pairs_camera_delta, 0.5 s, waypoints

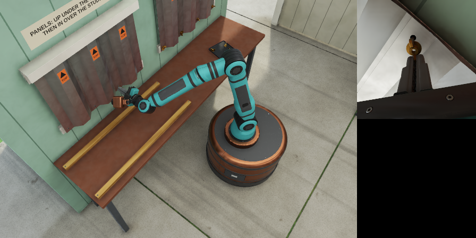R -360 -184 1757, -78 -50 38, -36 85 38, 3. Base. Camera 2289, -3 -57 -82

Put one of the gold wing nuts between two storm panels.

position x=-3 y=-7 z=+12 rotation rx=+0.3 ry=-0.3 rz=+0.2 grip=-3 | base forward=+0 left=+0 turn_left=+0.0
